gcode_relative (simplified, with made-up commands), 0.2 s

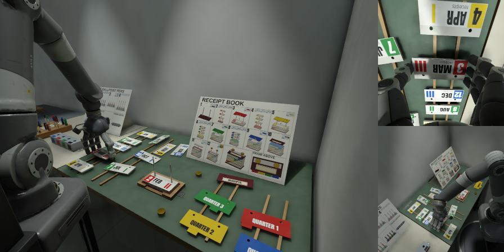R 476 46 40, 1 1 -100, 48 88 2, 121, tips 0 -75 176, 30 68 178, 0 69 178, -30 69 178. Base. Camera -286 -435 449, 93 7 -35, 7 -100 -3

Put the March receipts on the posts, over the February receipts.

G91 G1 X-13.3 Y-21.6 Z23.2 A0.0 B0.0 C0.0 S105.8
